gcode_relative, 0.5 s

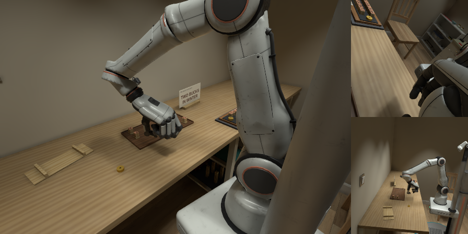R 423 87 870, 0 -2 -100, -71 -71 1, 21, tips 24 37 155, 24 96 156, 9 62 105, -14 57 94, -31 56 84. Base. Camera -101 355 1264, 75 -48 -46, -54 -84 -2

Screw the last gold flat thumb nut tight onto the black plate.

G91 G1 X-3.0 Y116.4 Z-27.5 A0.4 B0.1 C16.0 S20.6
